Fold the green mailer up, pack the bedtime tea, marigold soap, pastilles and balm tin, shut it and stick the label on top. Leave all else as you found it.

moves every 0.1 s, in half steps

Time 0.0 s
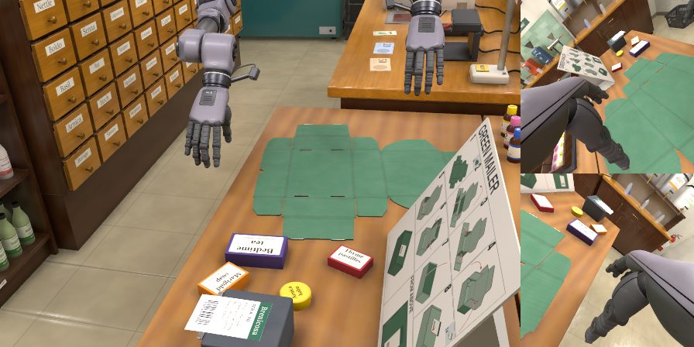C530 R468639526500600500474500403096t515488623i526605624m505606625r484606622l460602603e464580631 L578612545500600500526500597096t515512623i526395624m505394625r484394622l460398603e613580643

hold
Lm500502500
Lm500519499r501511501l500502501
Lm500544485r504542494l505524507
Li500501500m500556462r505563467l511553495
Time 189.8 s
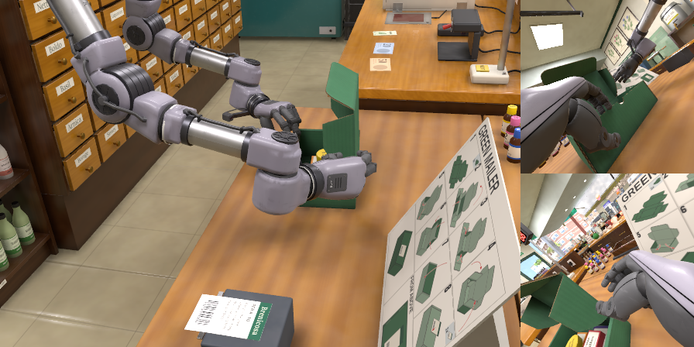C530 R535628488522526594597500478026t515527624i522568625m505567625r489540566l473538559e432585479 L506650549540569439462573557045t515483624i523423625m505423625r489460566l473463559e415593619

hold
R519494506494496499500t500504500i500497500m500496500
R540488511492492499500t500505500i500496500m500495500
R548478515492490499500t500505500i500496500m500495500
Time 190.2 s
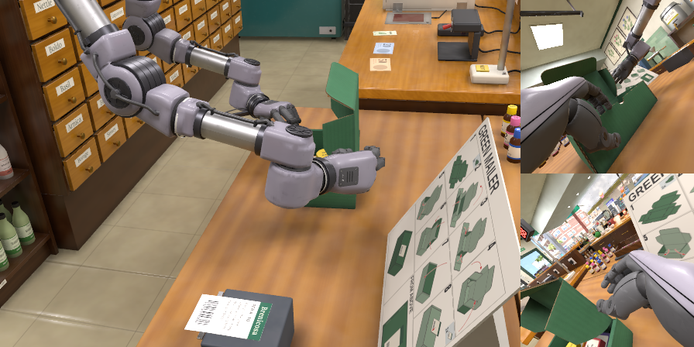C530 R541626490518529594598498481019t515530624i522565625m505563625r489540566l473538559e438582479 L506650549540569439462573557045t515483624i523423625m505423625r489460566l473463559e415593619

R537476520492490499500t500505500i500495500m500495500
R521470529493492500500t500504500i500495500m500495500
R507464534493492500500t500504500i500495500m500495500
R496462540494494499500t500505500i500495500m500495500
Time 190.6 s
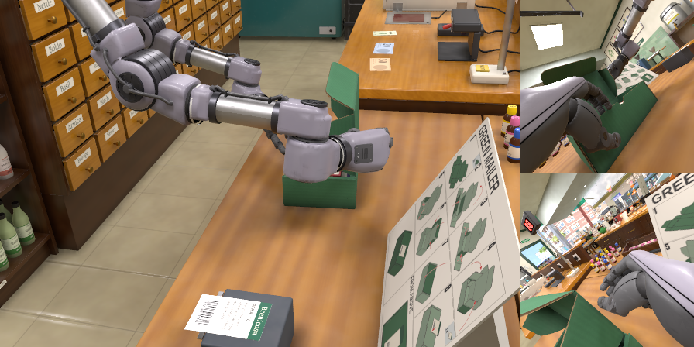C530 R545619496512534593599497488008t515535625i522559625m505557625r489540566l473538559e443580482 L506650549540569439462573557045t515483624i523423625m505423625r489460566l473463559e415593619

R496462535494494499500t500505500i500495500m500495500
R495470531t500505500i500495500m500495500
R495478521497496500500t500505500i500495500m500495500
R480490517496496495500t500501500i500499500m500499500 Li498523495
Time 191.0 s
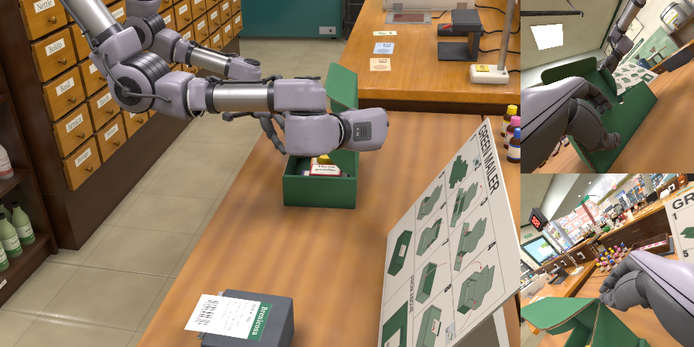C530 R543613502510537592600496491000t515541625i521554626m505552626r489540566l473538559e440584488 L506650549540569439462573557045t515483624i523423625m505423625r489460566l473463559e415593619

R466498515494494492500t501511496i499494498m500494497r500500499l500500499
R459504515492492489500t503525489i499487494m500488493r500500497l500500497 Li498523496
R463504514489490485500t505536479i498480490m500482488
R466506517487486482500t504528485i499483493m500486492r500500497
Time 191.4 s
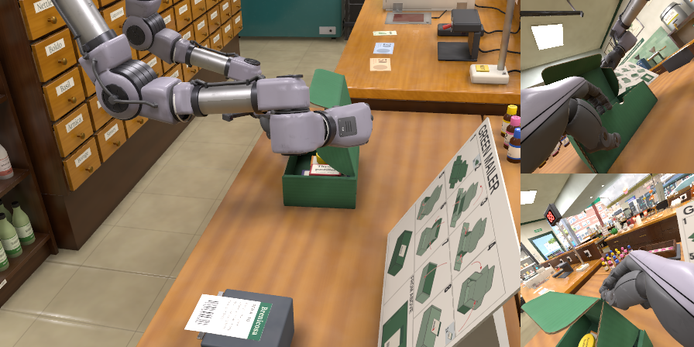C530 R536613504508542590599487497000t515546623i521553625m505549624r489540563l473538557e433587490 L506650549540569439462573557045t515483624i523423626m505423625r489460566l473463559e415593619

R465508520485486479500t503519491i499488495m500491495r500500497l500500498
R468512521485486479500t502509496i499492497m500495498l500500498 Li498523495
R471514521485486479500t501500499i500496499m500499500r500500497l500500498
R476516522484484477500t500498500i500498500m500501501r500501497l500501498
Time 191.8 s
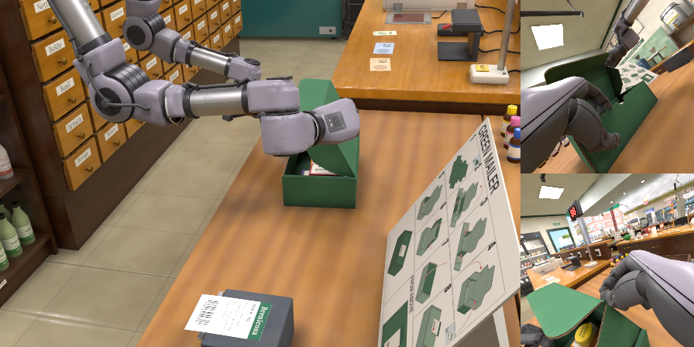C530 R529616509506553585595470512000t515545623i521554626m505549625r489540560l473538554e429589491 L506650549540569439462573557045t515483624i523423626m505423625r489460566l473463559e415593619

R479518525481482474500t500499499l500501498
R481522526477480472500t500500499r500502499 Li498523494
R483524527475478469500i500498499r500501501l500501500
R487526529477480468500l500500501
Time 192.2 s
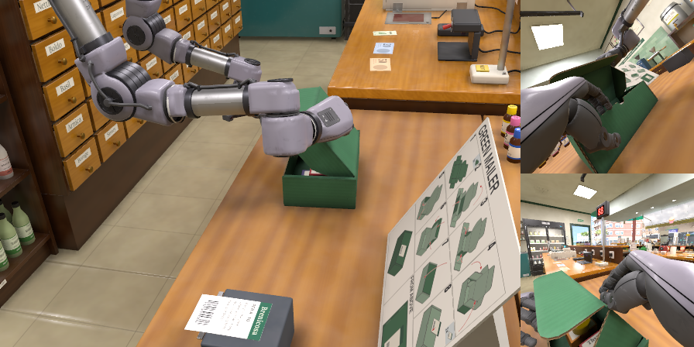C530 R526621514507565576582453533000t515543622i521553626m505550625r488542559l473539553e429590494 L506650549540569439462573557045t515483624i523424626m505423625r489460566l473463559e415593619

R492526530479482471500r500500502
R499526530480482475500
R506524533481484477500t500507497i500495498m500497498r500499501l500500501 Li498522494
R515524534486488483500t502521490i499487494m500490494
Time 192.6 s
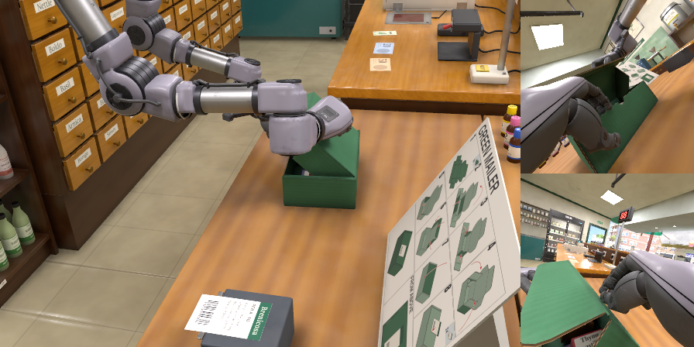C530 R527627520512574567567445549000t515545622i521553626m505549625r488541560l473539554e432589499 L506650549540569439462573557045t515483624i523424625m505423625r489460566l473463559e415593619

R520526535491490487500t505533480i498481490m500484489r500500499l500500499
R525526531493494490500t504526485i499484492m500488492r500501497l500501498
R526526533495496494500t502517491i499489495m500492495 L494516505
R526526536494496495500t501508496i499493498m500496499r500501497l500501498 L489504508507498503500i498522495
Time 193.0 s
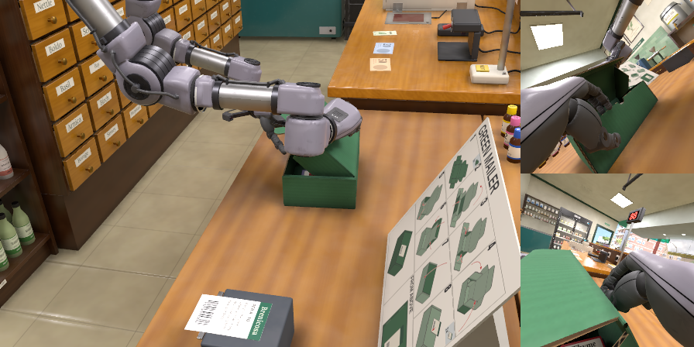C530 R534632527513576564561443555000t515548621i521554625m505549624r488542558l472540553e440585501 L506649549540569440461572557044t515483624i523424625m505423625r489460566l473463559e415593619

R525524534494496495500t500499499i500498500m500500501r500501498l500501498 L479488512507494503500
R522524531496498495500t499494501i500500501m500502502r500501498 L459480522504494502500
R521522526r500501500 L443470524i501494502
R517518517t500502499i500496499m500499500r500499502l500499502 L444456508498500497500i502482504
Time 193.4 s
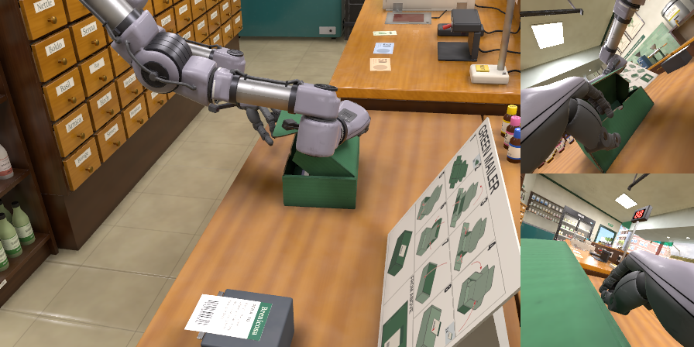C530 R538636533515577562558442558000t515546620i521555627m505550625r488543556l472540551e448580503 L498645553541570442459571557035t515483624i521443621m505423625r489460566l473463559e404590621

R513514511t502516491i499488494m500491494r500499503 L452440488494500495500i502481504
R505510504t504528482i498481490m500485490r500499502 L462432475492500496500i501488502
Rt504528481i499481490m500485489r500500499l500500499 L476430473493500497500
Rt503520487i499486493m500489493r500501498l500501498 L506436478496500498500
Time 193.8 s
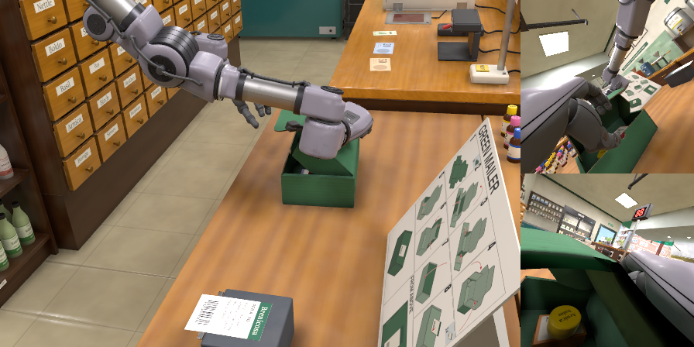C530 R540637534514577562558443558000t515549619i521553625m505549624r488542558l472540552e452577502 L490629548544566439461575554045t515483624i523423625m505423625r489460566l473463559e391585616

Rt504524485i499484492m500487492r500501498 L536452484
Rt503520490i499485494m500489494 L545470490
Rt503522489i499484493m500488493 L537488493
Rt504523488i499483492m500487492 L519500496
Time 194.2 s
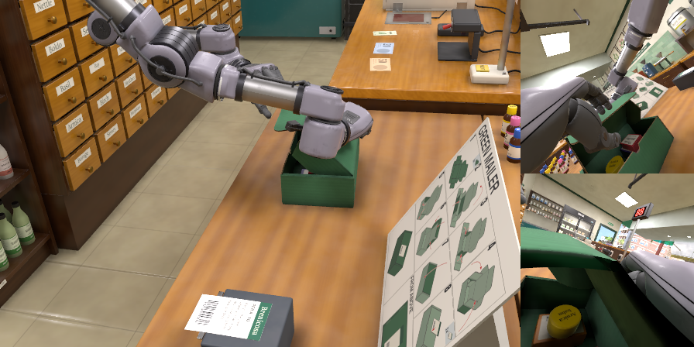C530 R540638534514577562558443558000t515549619i521554625m505549624r488543556l472540551e452577502 L499623546544566439462575554045t515483624i523423625m505423625r489460566l473463559e395587611

Rt504522489i499483493m500487493l500500501 L507502500
Rt503521490r500499501 L501500502
Rt503519490i499484493m500488493l500499501
Rt504521489i499483492m500487492
Rt504522488i499482492m500486492
Rt504523487i498481491m500486491 L500500500
Rt504524487i498480491m500485491
Rt505525486m500484490
Rt505526485i498479490r500501499
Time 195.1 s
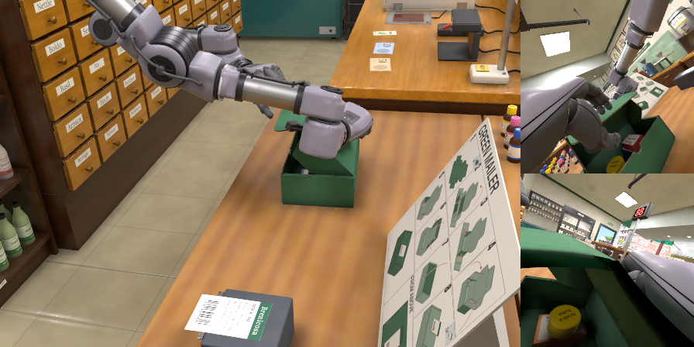C530 R540638534514577562558443558000t515551621i521555626m505549625r488543557l472539552e452577502 L499623546544566439462575553045t515483624i523423625m505423625r489460566l473463559e396588611

Rt504519490i499482492m500487492l500501499
hold
R501500504t504525486i498479490m500484490 L501512504
R499500508500502500500t504521489i498481492m500486492r500500499 L503534510500502500500
R498502511500504500500t504525485i498479490m500485490 L508548511
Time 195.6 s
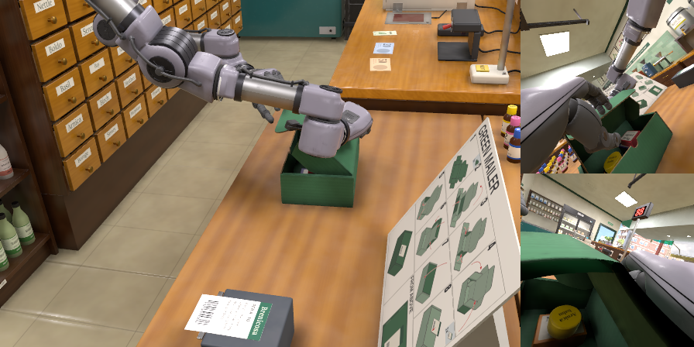C530 R540638535514577562559443557000t515551621i521555626m505550625r488543556l472540551e451577503 L500628547543566438462575554045t515483624i523423625m505423625r489460566l473463559e398588614

R497504510t505528483i498477489m500483489 L515552507500502500500
R497504502t506529481i498476488m500482488 L520548498
R498504501 L526540496
R497504500 L526530496
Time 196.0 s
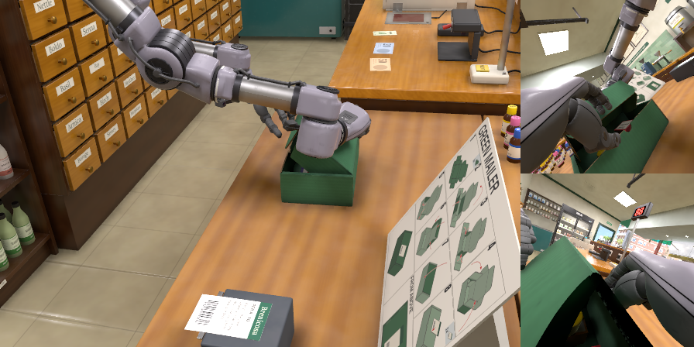C530 R539638536515577562559443557000t515551621i521555626m505549625r488543555l472540551e450578504 L504637547543565438463576554045t515483624i523423625m505423625r489460566l473463559e406591617

R496504501t505527483i498477489m500483489 L524520495
Rt504523487i498479491m500485491r500500501 L519512496
Rt503518490i499482492m500487492 L518506497
Rt503513493i499484493m500490494r500499502l500499501 L513502498
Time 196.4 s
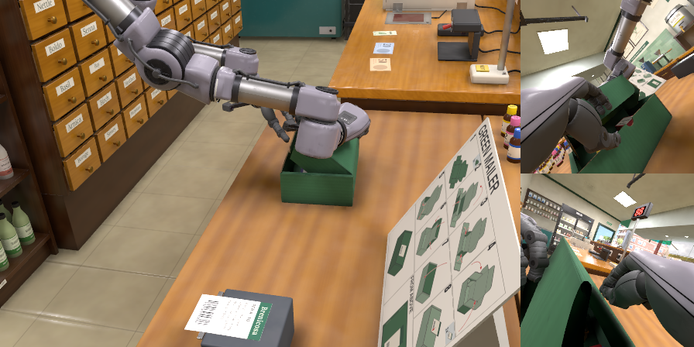C530 R539638536515577562559443557000t515551621i521556626m505550625r488543556l472540551e450579504 L508640546543565438463576554045t515483624i523423625m505423625r489460566l473463559e412593617

Rt502511495i499485494m500491495r500499502l500499502
R496504501t502512494r500499502 L502500499m500500501
Rt502513494i499484494m500490494
Rt503514493m500489494
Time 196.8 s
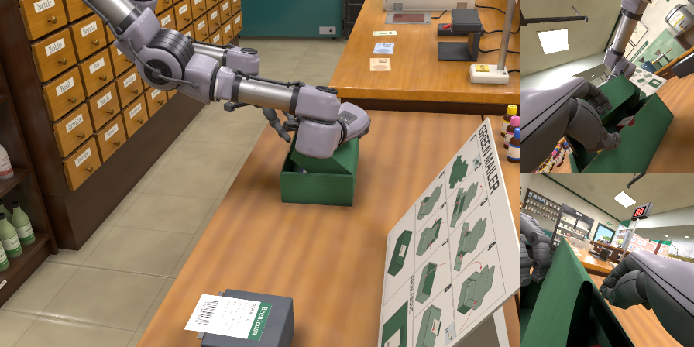C530 R539638536516577562559443557000t515551621i521556626m505550625r488542558l472539553e450579504 L509640546543566438463576554044t515483624i523423625m505424625r489460566l473463559e412593616

Rt503515492i499483493
R496506501t503516492i499482493m500488493 L498506501
R494508502t503517491i498482492 L496514501m500499500
R494510502t503518490i498481492m500487492 L494520502m500498500
R494510502t503519490 L493520500
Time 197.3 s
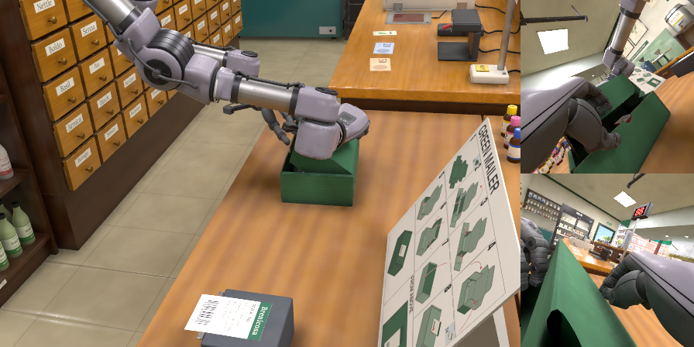C530 R539639536515577562559443557000t515551621i521556626m505550625r488542558l472539553e450579504 L508642546543566438463576554044t515483624i523423625m505424625r489460566l473463559e413593617

R494510502t503520489i498480491m500486491 L493520500
R494510502m500486492 L493522500
R494510502t503515493i499483493m500489494 L491516501
R493510500t502510496i499486495m500491496 L491506501
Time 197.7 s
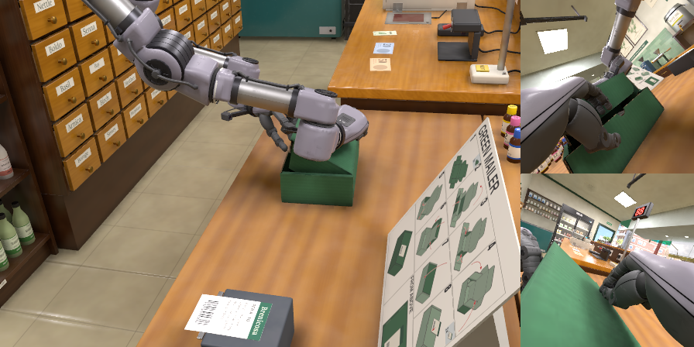C530 R538640536516577562559443557000t515551621i521555626m505550625r488542558l472539553e449579504 L506646547543565438463576554045t515483624i523423625m505423625r489460566l473463559e413593617

R490512503t501505498i499489496m500494497r500500501 L485500503
R485514503t501499500i499492497m500496498r500499502l500499502 L478496504
R479516505t500498501m500497499r500499503 L470494507
R475516506l500499503 L466490507
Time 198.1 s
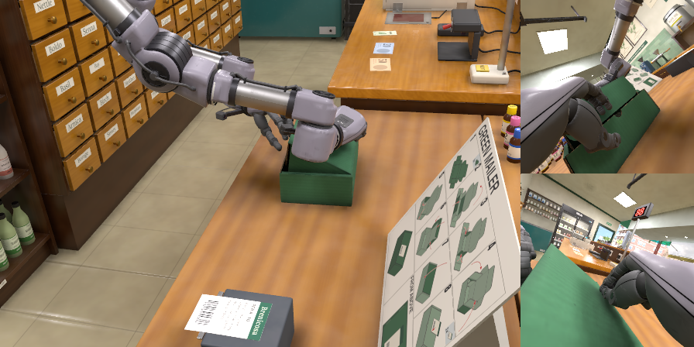C530 R537640536516577562559442556000t515551621i521557627m505551625r488541560l473539555e448580504 L502645547543566438463575554044t515483624i523423625m505424625r489460566l473463559e409592618

R475518506r500500502 L463488507
R481518504 L465486506
R484518504m500495498 L466484507m500501500
R485518503r500500501 L467482506
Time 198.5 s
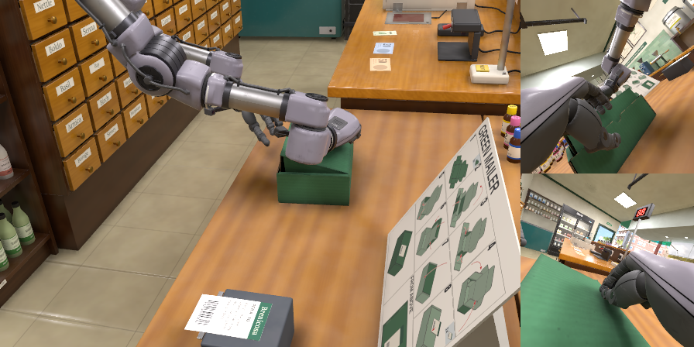C530 R535642537516577562559442556000t515550622i521556627m505552626r489541562l473538556e445582505 L495642549543566438463575554045t515483624i523423625m505422625r489460566l473463559e402589620

R485520503 L470484507
L476484505
L484488504
hold
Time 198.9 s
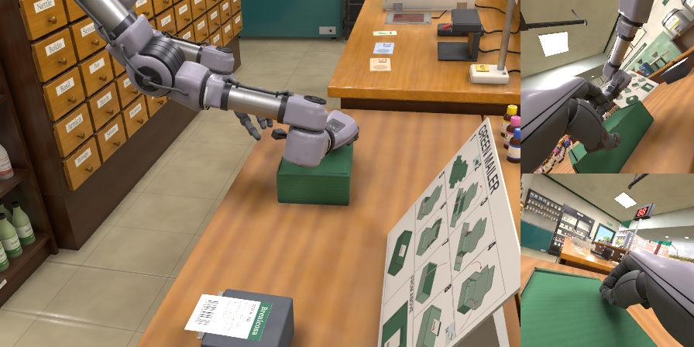C530 R533643537516577562559442557000t515550622i521556626m505552626r489541563l473538556e444582505 L490639550543566438462575554045t515483624i523423625m505423625r489460566l473463559e396587620

Rt500497501i499493498m500496498r500500499
Rt500496501i499494499l500500499
Rm500497499r500500498 L497500500
R494506502t500495501i500496498m500498499r500500499 L497498500t500499500i500501500m500501500
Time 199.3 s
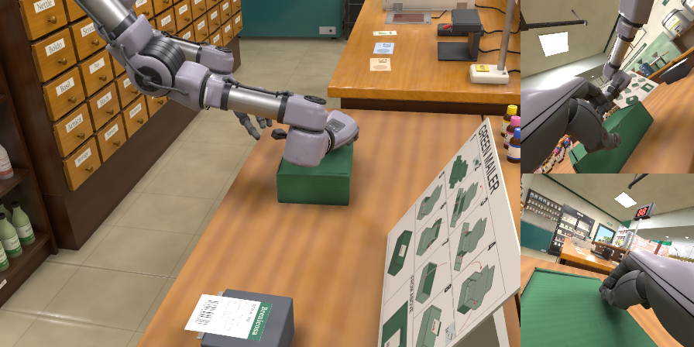C530 R533643537516577562559442557000t515548622i521556627m505552626r489541562l473538556e444582505 L490639550543566438462575554045t515483624i523423625m505423625r489460566l473463559e396587620

R494502502t499491501i500500499m500503500r500500502l500500501 L497496500t500493499i500504499m500504499r500500499l500500499
R494498502t499486502i501506500m500508500r500499504l500499503 L498494501t500499500i500502500m500502500r500500501l500500501
R498490501t499484502i501508500m500509500r500499505l500499504 L500492500t500497500i500503500m500503500
R502484499t500492501i500502499m500503500 L500492500t500497501i500504501m500504501r500500501l500500501
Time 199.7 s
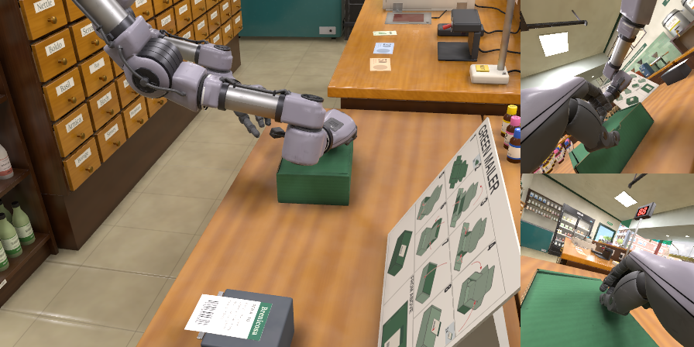C530 R532642537515577562559443557002t515540623i521558626m505557626r489540564l473538557e443583506 L490638550543566438462575554039t515480624i523426625m505426625r489460566l473463559e396587620

R500484500t500493501i500502499m500503500r500500501 L500490500i500505500m500505500
R498486501i500501500m500503500 L500490500t500496500i500505500m500505500
R500486500t500494501i500505500m500506500 L500492500t500495500i500504500m500504500
R502484499t500497500i500503500m500503500 L504490499i500505500m500505500
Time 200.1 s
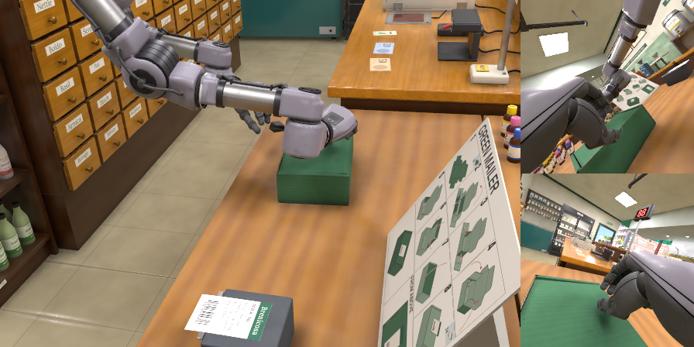C530 R532639537515577562559443557017t515531624i522563626m505562626r489540566l473537559e441584508 L490635550543566438462575554028t515475624i522432625m505432625r489460566l473463560e395586620

R500484497t500496501i500505500m500505500 L513486498t500496500
R492486489502504496500t500499500i500502500m500502500 L535482494501500502500t500497499i500503499m500502499
R477486472504510492500t500496500i500504500m500505500 L565474490504500505500t501487496i499507498m500506497r500500498l500500498
R461486449505518486500 L587470487506500505500t500499500i500501500m500501500r500500499l500500499
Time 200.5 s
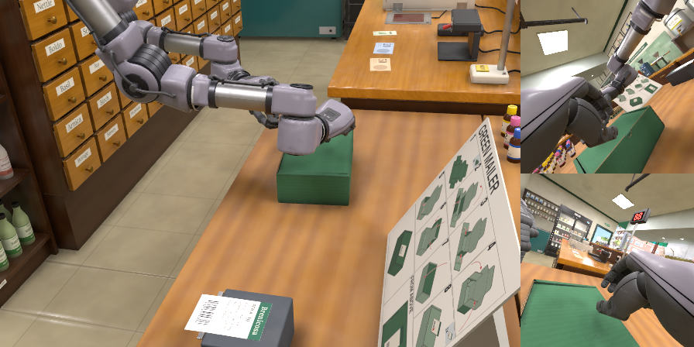C530 R530635534520576562560441554024t514527624i522567626m505567626r489540566l473537560e435587508 L498631549541567439461574555017t515469623i522437625m505437624r489460566l473463560e399589617

R446484428506528481500 L600466485506500505500t500499500
R431484414508534477500 L607462485506500508500t501492498i500504499m500504499r500500499l500500499
R426486411510536473500 L610462485506500508500t500503501i500499500m500499500r500500501l500500501
R429486408510536473500 L612464484507500507500t500503501
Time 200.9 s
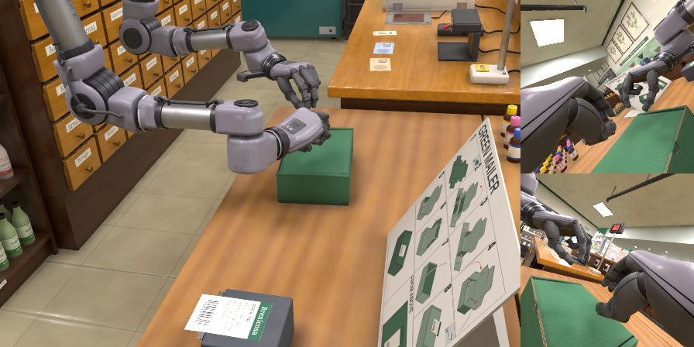C530 R518631517546567558560428536029t514525624i522569626m505569626r489540566l473537560e410595502 L521624546537572441458570558008t516463622i522440624m505440624r489460565l473463559e417594610

R427484405510536473500 L616462483507500507500t499507502l500500501
R429484408510536473500 L612462484507500507500m500499501
R433488413510536476500 L610462485507500507500
R446490428508530480500 L608464486507500507500
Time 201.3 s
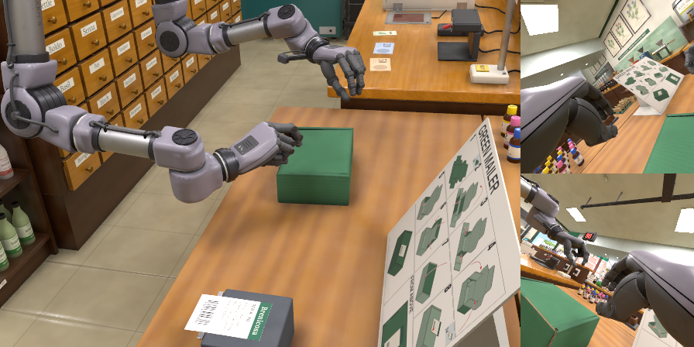C530 R504627497571553546552416516029t514525624i522569626m505569626r489540566l473537560e386593487 L545616543532577444454564562018t515470624i522437625m505437625r489460566l473463560e442595604

R461494446507522485500 L606464486507500507500
R481496470503512490500 L588470489506500505500
R491500487 L561478493505498504500
R498502497502502499500 L532490497
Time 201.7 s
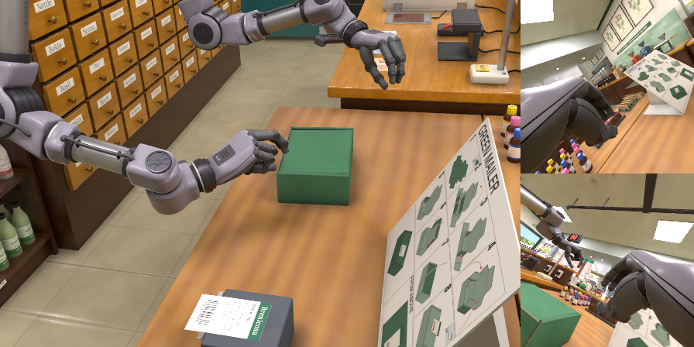C530 R499626489579546540547412509029t514525624i522569626m505569626r489540566l473537560e379591481 L565609540528580448452559565018t515470624i522437625m505437625r489460566l473463560e462590600

hold
L502500499
hold
hold
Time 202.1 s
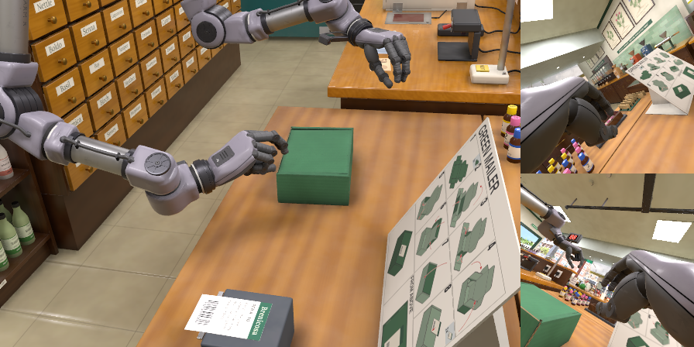C530 R498626488580546540547412508029t514525624i522569626m505569626r489540566l473537560e380591481 L566609540528581448451559565018t515470624i522437625m505437625r489460566l473463560e464589599

hold
hold
R501498502
hold
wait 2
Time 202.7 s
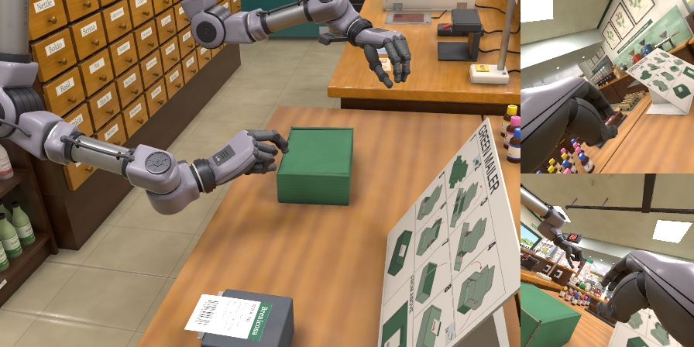C530 R499626489580546540547412508029t514525624i522569626m505569626r489540566l473537560e380591481 L566609540529581448451559565018t515470624i522437625m505437625r489460566l473463560e464589599

B500497496
B502489485
L499500498 B504478470
B505467455
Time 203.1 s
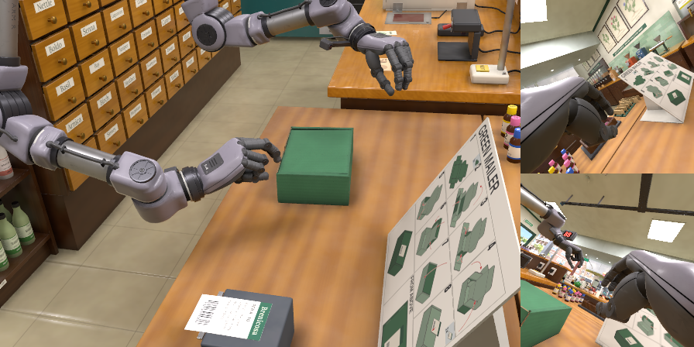C530 R493626477582546534547412505029t514525624i522569626m505569626r489540566l473537560e375591478 L564609524525581446456559568018t515470624i522437625m505437625r489460566l473463560e465589592

B505459444
R499500498500498500500 B505452436
B506450432
B506451432
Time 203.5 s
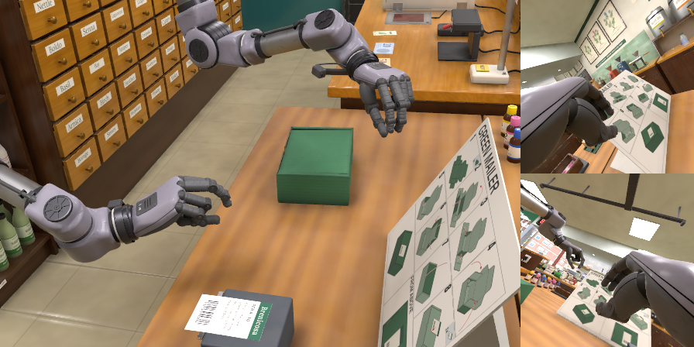C530 R470626440587546518547412496029t514525624i522569626m505569626r489540566l473537560e356591465 L548609472514581442470559575018t515470624i522437625m505437625r489460566l473463560e465589561

R500502503 B506453435
B505458443
B504467455
B503478469
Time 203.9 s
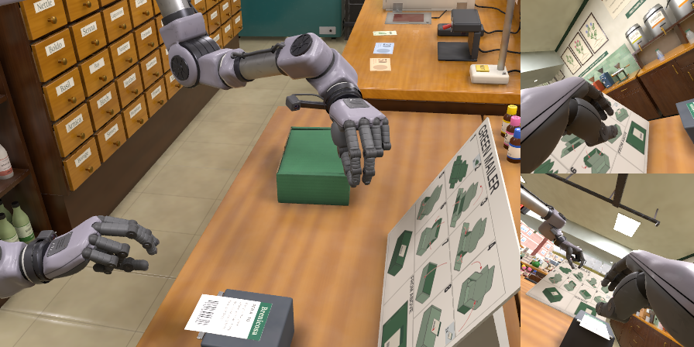C530 R446626414589546504546412489029t514525624i522569626m505569626r489540566l473537560e336591457 L528609434505581441482559579018t515470624i522437625m505437625r489460566l473463560e460589532

B502489484
hold
hold
hold
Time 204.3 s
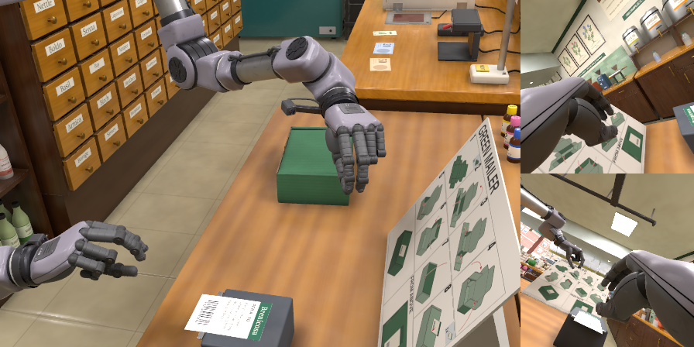C530 R444626413589546503546412488029t514525624i522569626m505569626r489540566l473537560e333591456 L527609431504581441483559579018t515470624i522437625m505437625r489460566l473463560e459589528

hold
hold
hold
R502506499
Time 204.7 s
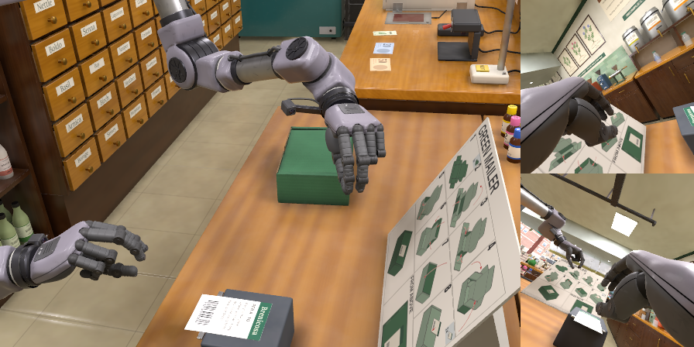C530 R444626413589546503546412488029t514525624i522569626m505569626r489540566l473537560e333591456 L527609431504581441483559579018t515470624i522437625m505437625r489460566l473463560e459589528

R506534495
R516562491
R528572487
R538568485t501501500m500499500
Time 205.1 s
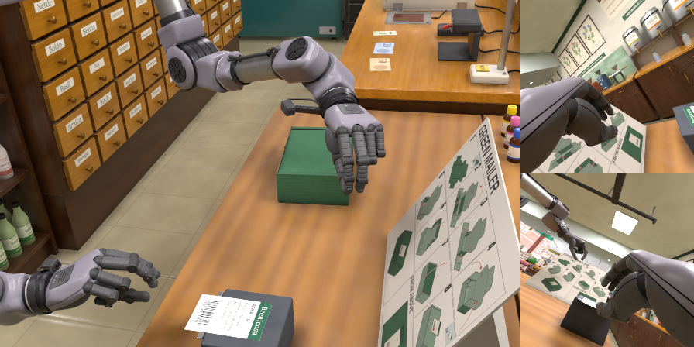C530 R448639410589545503545412488029t514525624i522569626m505569626r489540566l473537560e343593453 L527609431504581441483559579018t515470624i522437625m505437625r489460566l473463560e459589528

R546550484
R549532487t500502500i500498500m500498500
R545520487t500503499i500497499m500498499
R542512490t500508499i500495499m500496499r500500498l500500498
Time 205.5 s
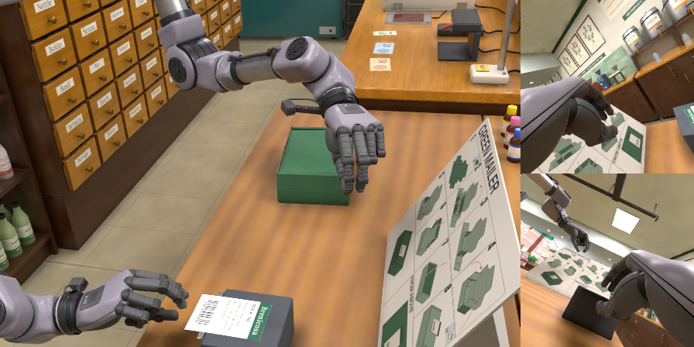C530 R459645408589545503545412488024t515527624i522567625m505567625r489540566l473537559e359593447 L527609431504581441483559579018t515470624i522437625m505437625r489460566l473463560e459589528

R539508489t500502500i500497500m500497500r500500501l500501500
R536504489500500500500i500499500m500499500r500500501
R527502490t501505499i500496499m500497499r500500499l500500499
R518500494t500501500i500499500m500498500r500500499l500500501
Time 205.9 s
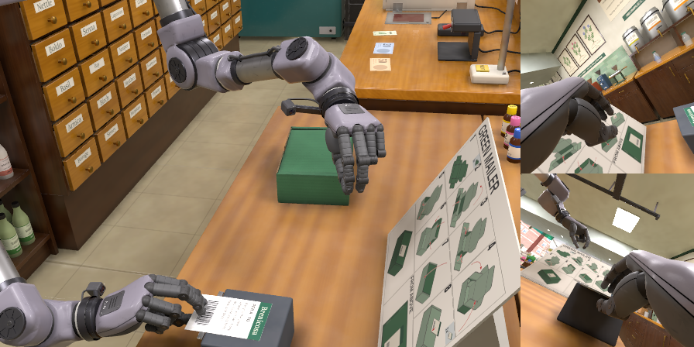C530 R466646406589545503545412488016t515532624i522563625m505564624r489540565l473538559e368591442 L527609431504581441483559579018t515470624i522437625m505437625r489460566l473463560e459589528

R509500499t500504499i500498500m500498500l500499500
Rt500497501i500501501m500501501r500500501l500500501
R500500500t500501500i500499500m500499500
Rt500498501
Rt500503500i500496500m500495500
Ri500496500
